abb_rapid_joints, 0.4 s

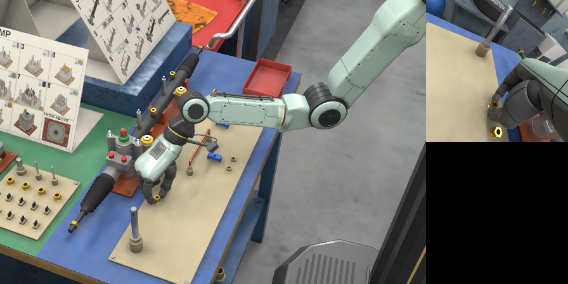R joints -23 22 77 21 -66 -35, 627 323 928, 2 3 -100, 58 82 3, 6, tips 19 39 148, 22 73 150, 8 54 75, -14 51 67. Torso joints 786. Camera 276 1249 2034, 16 -72 -68, -96 -26 5
MoveAbsJ [-22.8,21.9,77.2,21.4,-66.4,-34.9], vmax, fine, tool0;
g_MoveTo 5.6;
Set_thumb [19.2,38.8,148.2];
Set_index [21.5,73.0,150.2];
Set_middle [8.4,54.2,75.2];
Set_ring [-13.6,51.4,67.3];
Set_torso [785.6];

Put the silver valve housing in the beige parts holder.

MoveAbsJ [-22.8,22.2,80.6,20.9,-69.8,-33.4], vmax, fine, tool0;
g_MoveTo 12.7;
Set_thumb [19.2,33.3,148.2];
Set_index [20.7,78.3,150.2];
Set_middle [8.4,52.7,85.7];
Set_ring [-13.5,49.5,77.1];
